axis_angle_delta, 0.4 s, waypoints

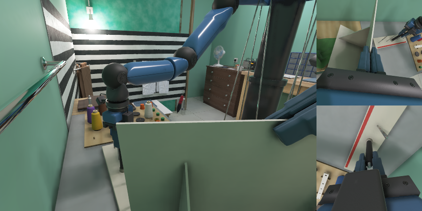R 676 -266 134, 0 0 -100, 96 29 0, 19. L 710 133 353, 41 -60 -69, -70 -69 18, 7. Base. Camera 937 132 443, -70 -62 -36, -67 74 2

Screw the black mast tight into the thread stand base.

right position: 0.0 0.0 0.0; rotation: 0.00 0.00 -1.00 51.1; gripper: 0.0
left position: 0.0 0.0 0.1; gripper: 0.0
base: 0.0 0.0 0.0
